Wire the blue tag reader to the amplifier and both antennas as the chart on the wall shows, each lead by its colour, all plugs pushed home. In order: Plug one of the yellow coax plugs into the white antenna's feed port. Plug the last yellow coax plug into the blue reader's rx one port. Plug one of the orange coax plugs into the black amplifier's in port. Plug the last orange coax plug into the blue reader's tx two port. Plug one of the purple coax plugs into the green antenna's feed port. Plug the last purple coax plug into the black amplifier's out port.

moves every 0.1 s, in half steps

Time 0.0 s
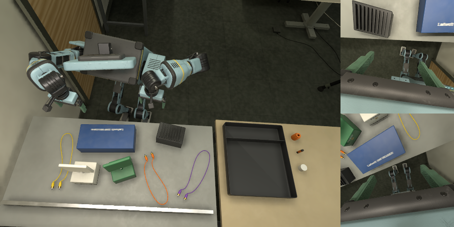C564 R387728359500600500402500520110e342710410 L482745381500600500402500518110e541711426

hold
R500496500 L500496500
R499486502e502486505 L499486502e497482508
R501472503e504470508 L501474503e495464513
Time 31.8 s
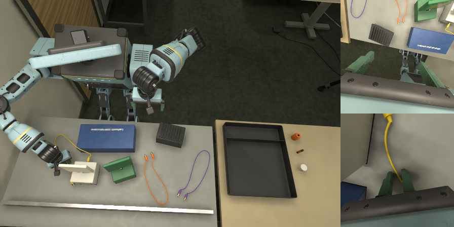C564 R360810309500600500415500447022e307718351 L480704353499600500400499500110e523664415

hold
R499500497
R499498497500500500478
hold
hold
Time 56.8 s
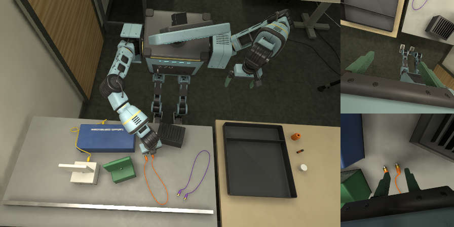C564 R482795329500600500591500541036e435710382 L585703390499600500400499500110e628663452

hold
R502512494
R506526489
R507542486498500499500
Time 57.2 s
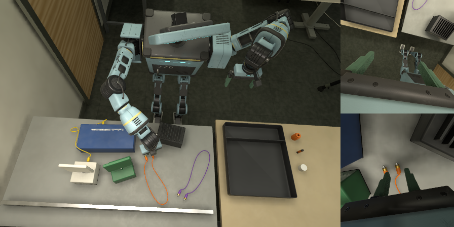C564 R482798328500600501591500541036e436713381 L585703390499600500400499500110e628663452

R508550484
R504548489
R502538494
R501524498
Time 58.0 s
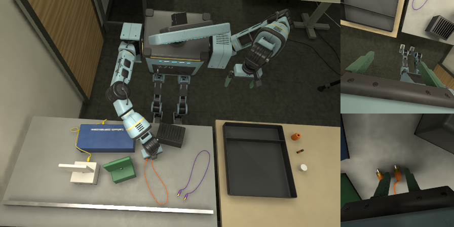C564 R483809325500600500591500541036e440721380 L585703390499600500400499500110e628663452

hold
hold
hold
hold
hold
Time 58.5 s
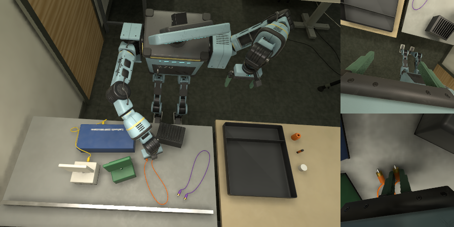C564 R483809325500600499591501541013e440721380 L585703390499600500400499500110e628663452

R500488500
R499474502
R495460507500494500500
R491452514500484500500
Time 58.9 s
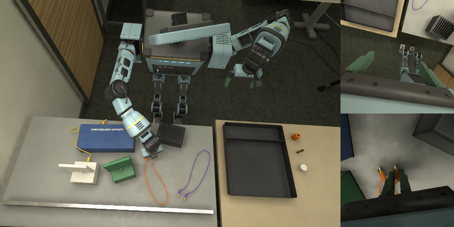C564 R483804326500600499591501542013e439717380 L585703390499600500400499500110e628663452

R484446522501470498500
R476442532503458499500
R468436541502446501500
R465432549500438500500e439442527
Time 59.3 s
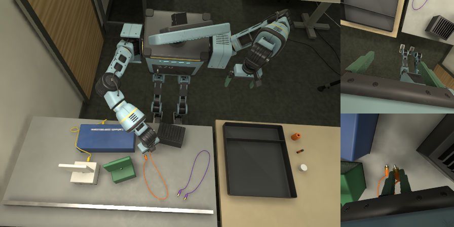C564 R478792332500600500574500567013e428708383 L585703390499600500400499500110e628663452

R476432555500432500500
R489436560502428501500
R504458563502428501500
R517482564502430501500
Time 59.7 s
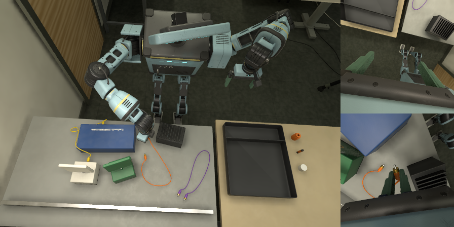C564 R476779345500600499530500595013e418698389 L585703390499600500400499500110e628663452

R523496564502430501500
R524498562500428500500e496492505
R524500562500428500500e496492505
R523502564502430501500e499496502
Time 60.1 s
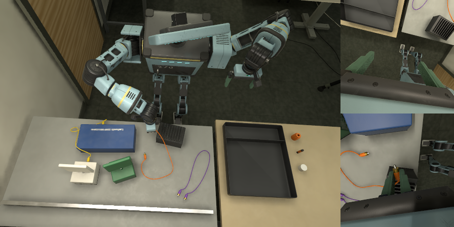C564 R481778358500600499477501597013e416697391 L585704390499600500400499500110e628664452

R521502559503436499500
R521506554501440498500
R517516547500448500500
R515522540500456500500
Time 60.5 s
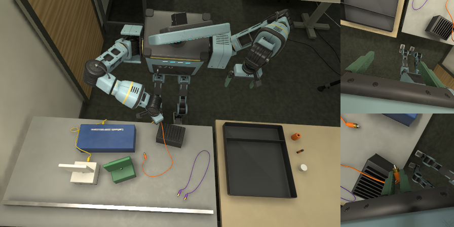C564 R485780370500600500437500578013e416698390 L585703390499600500400499500110e628663452

R514524537502460501500
R513524535502462501500e514506492
R514524533500464500500
R512524532500464500500
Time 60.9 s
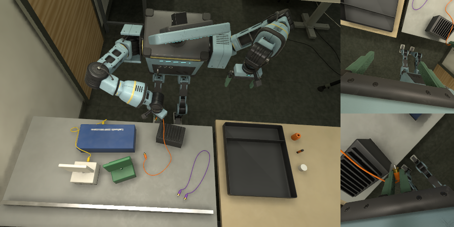C564 R488785377500600500417500556013e418700388 L585703390499600500400499500110e628663452

R511526534500464500500
R512524532501464498500
R512522530501466498500
R511520529500470500500
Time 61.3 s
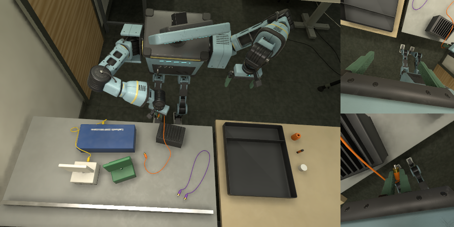C564 R491790384500600500405500532013e421703387 L585703390499600500400499500110e628663452

R507516522500476500500
R504510512500484500500
R502504507
R501502503e507494498
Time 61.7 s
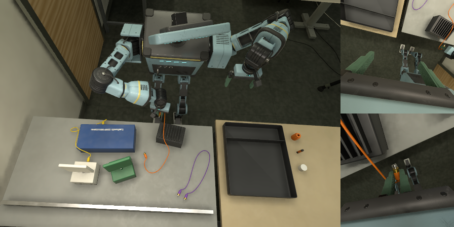C564 R492793388500600500402500520013e422704386 L585703390499600500400499500110e628663452

R500500500500500500500
hold
hold
hold
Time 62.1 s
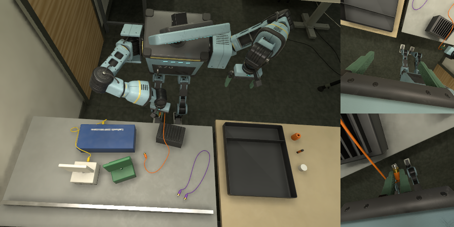C564 R492793388500600500402500520013e423703386 L585703390499600500400499500110e628663452

R510506495
R523512489
R538518484
R546520480500498500500
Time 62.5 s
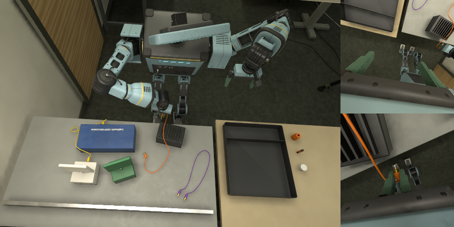C564 R496795386500600500402500520013e428706384 L585703390499600500400499500110e628663452

R544522480
R537520481
R523514483
R510508484
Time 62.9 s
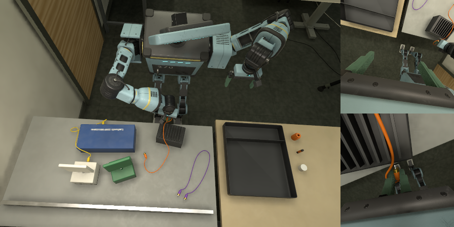C564 R504799382500600500402499519013e435710382 L585703390499600500400499500110e628663452

R502504484
R499500485
R497500484
R497500486
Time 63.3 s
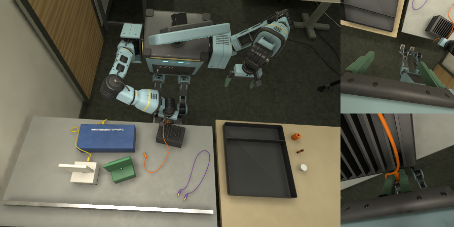C564 R504800378500600501402500519013e435711381 L585703390499600500400499500110e628663452

R497500484
R496500482
R496500482
R496500482
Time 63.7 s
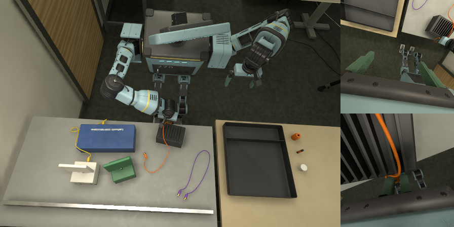C564 R504800377500600502402500519013e434712382 L585703390499600500400499500110e628663452

R497500484
hold
hold
R498500493
R499500497e504490501
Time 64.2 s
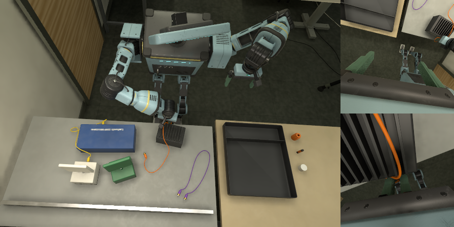C564 R503800376500600501402500519013e434712381 L585703390499600500400499500110e628663452

R500500500
R501500503
hold
hold
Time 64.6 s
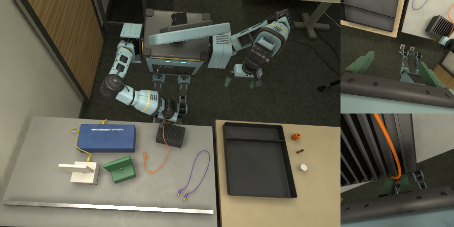C564 R503800376500600500402500519013e435710382 L585703390499600500400499500110e628663452

hold
R501500503500500500514
R501500503500500500513
hold
hold
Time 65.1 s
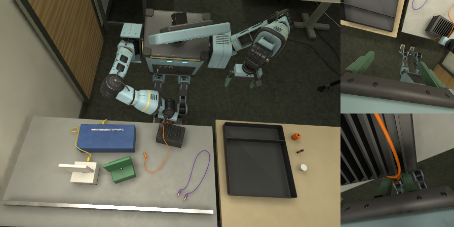C564 R504800377500600500402500519026e435710382 L585703390499600500400499500110e628663452

R500492500500500500510
R500478500
R500456500
R500430500
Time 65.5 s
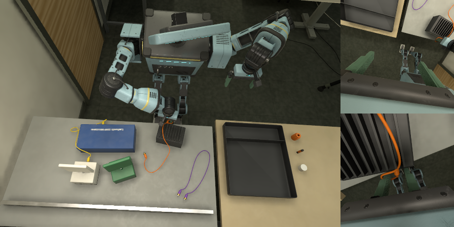C564 R503793377499600500402499519036e434708382 L585703390499600500400499500110e628663452

R499418496500504500500
R497422490500512500500
R492444486500520500500e487468512
R488472481500530500500e490478509
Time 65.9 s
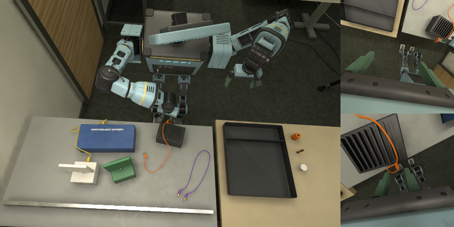C564 R502779375499600500405500530036e431700385 L585704390499600500400499500110e628663452

R482490472500540500500e487490506
R478498466500550500500e485494505
R475500463500556500500
R474500461500560500500
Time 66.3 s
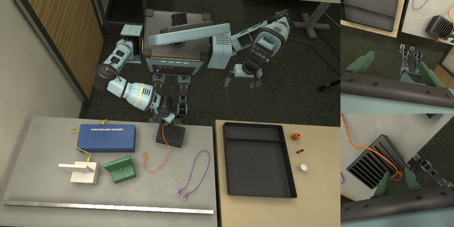C564 R497778367500600500423500563036e428698386 L585704390499600500400499500110e628664452

R473498458500562500500
R472502460500564500500
R474500461500564500500
R475500459500562500500e494492504
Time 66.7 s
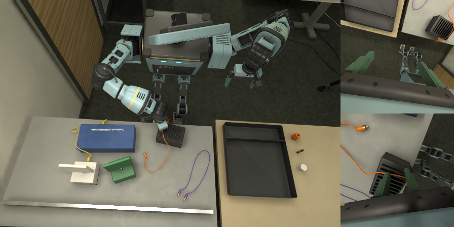C564 R492778359500600501461499592036e425698387 L585703390499600500400499500110e628664452

R473500458500562500500
R473500458497562501500
R471502457499564502500
R472498456500568500500
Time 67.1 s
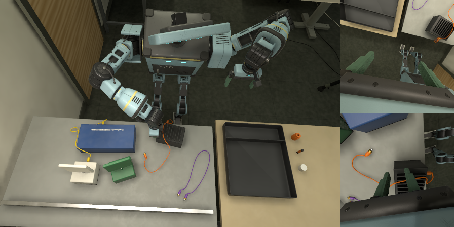C564 R485778349500600500508500600036e424697387 L585703390499600500400499500110e628663452

R470506455500570500500
R470514453500572500500e503506497
R469524452500574500500e508508495
R469534452499574502500
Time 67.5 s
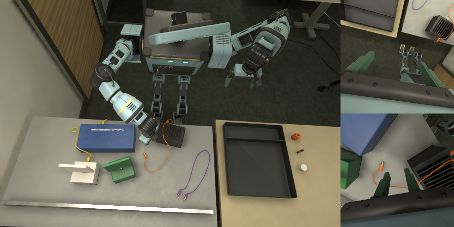C564 R479782339500600501559499581036e424699387 L585703390499600500400499500110e628663452

R470540455499570502500
R473538458498562499500
R478534466498552499500e502534490
R484532475500540500500e500540489
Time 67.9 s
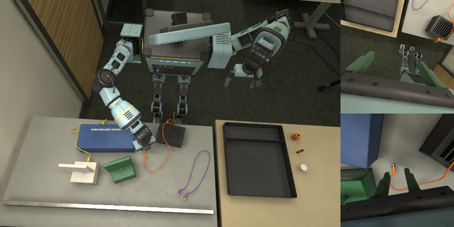C564 R473790331500600500588500548036e426705385 L585703390499600500400499500110e628663452

R488528481500528500500
R493524489498516499500
R497516497497508501500
hold
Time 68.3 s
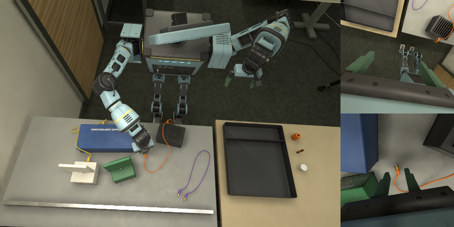C564 R472795329500600500592500538036e426710384 L585703390499600500400499500110e628663452

R500500500500500500500
hold
hold
R503514492500496500500
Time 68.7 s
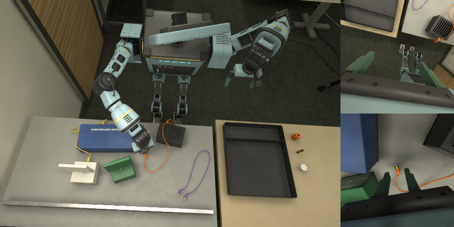C564 R472795329500600500592500538036e426710384 L585703390499600500400499500110e628663452

R504528484500494500500
R505542481502494501500
R504550478500494500500
R503550486500494500500
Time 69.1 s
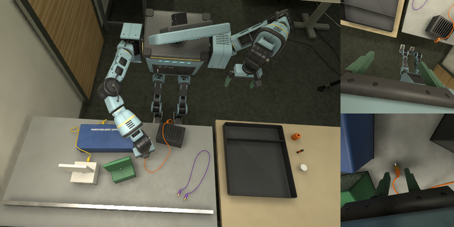C564 R473804325500600501590500543036e430717381 L585703390499600500400499500110e628663452

R500540494
R501526498
R500514500
R500504500
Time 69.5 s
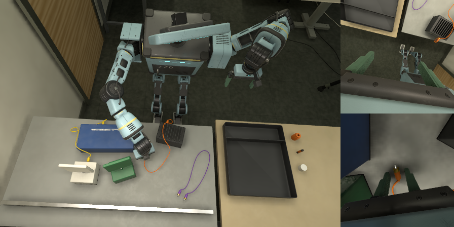C564 R473809325500600501590500544036e432722381 L585703390499600500400499500110e628663452

hold
hold
R500500500500500500464
hold
hold
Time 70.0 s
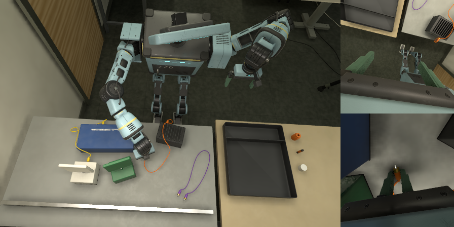C564 R473809325500600500590500544014e432722381 L585703390499600500400499500110e628663452

hold
hold
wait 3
R500488500
R499476502500498500500
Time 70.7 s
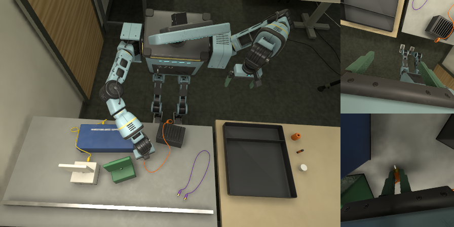C564 R473808325500600500590500544013e432721381 L585703390499600500400499500110e628663452

R498462510500492500500
R497456525500484500500
R493456542500470500500
R489460558501458498500e453452519
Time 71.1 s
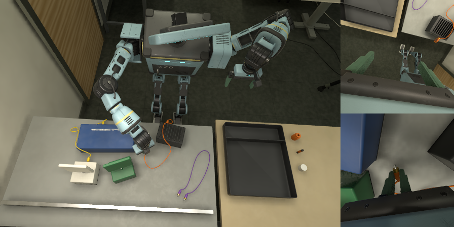C564 R472799331500600500581500558013e426714383 L585703390499600500400499500110e628663452

R490462569501450498500
R489462577502446501500
R489460583502440501500
R488462585502438501500
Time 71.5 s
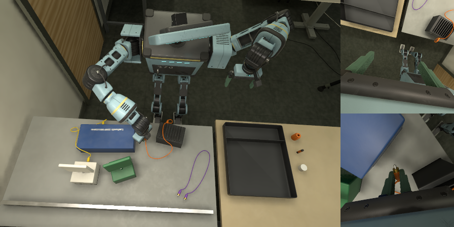C564 R470790348500600500550500586013e415704389 L585703390499600500400499500110e628664452

R485468586500438500500
R485476586500438500500e454478532
R488486585502438501500e464482527
R487496581502438501500e468490524
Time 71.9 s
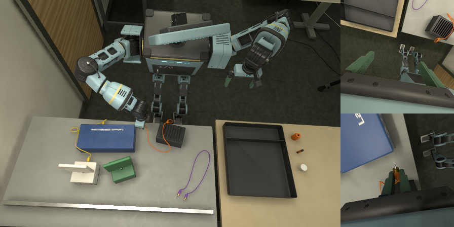C564 R467786366500600500506500600013e405699396 L585703390499600500400499500110e628664452

R483500575502440501500e463498525
R471500566503440499500e459500530
R448500543503438499500
R427500518500434500500e428526552
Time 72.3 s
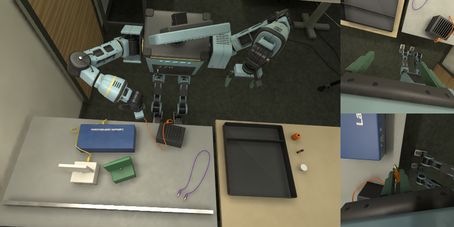C564 R458786378500600500460500592013e395699403 L585703390499600500400499500110e628663452

R413502504500432500500e422540561
R409504499500434500500e427540567
R414508496500438500500e436548564
R418512498499440502500
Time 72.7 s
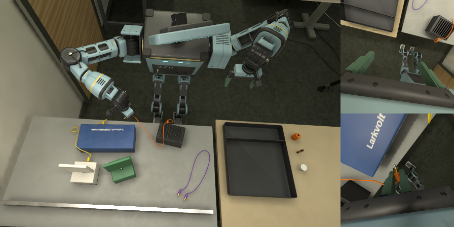C564 R440787378500600500423500563013e379709416 L585703390499600500400499500110e628664452

R422514499499442502500
R424516498500444500500
R427516497500446500500
R429516497499448502500e473530550
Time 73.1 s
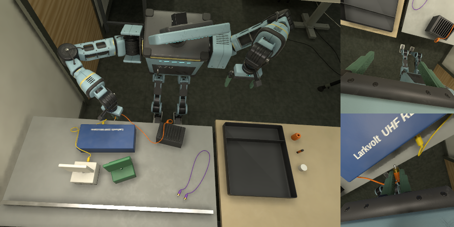C564 R423790378500600500404500527013e371715429 L585703390499600500400499500110e628663452

R432514499499450502500
R439512499500454500500
R456506497500466500500
R472506500499480502500
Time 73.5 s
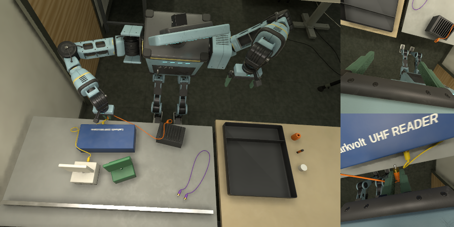C564 R412793377500600500400500498013e367720437 L585703390499600500400499500110e628664452

hold
R496502501
R497502501502500501500
hold
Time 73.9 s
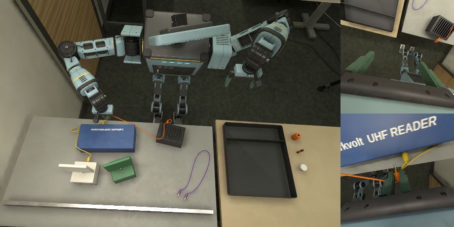C564 R411793377500600500400500496013e367720438 L585703390499600500400499500110e628664452

hold
R511504500
R522510499
R537518497
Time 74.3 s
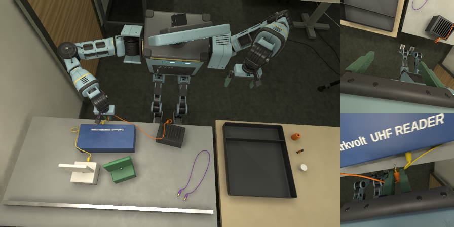C564 R414795377499600500400499496013e368720436 L585703390499600500400499500110e628664452

R549522494
R547522494
R539520493
R524514492
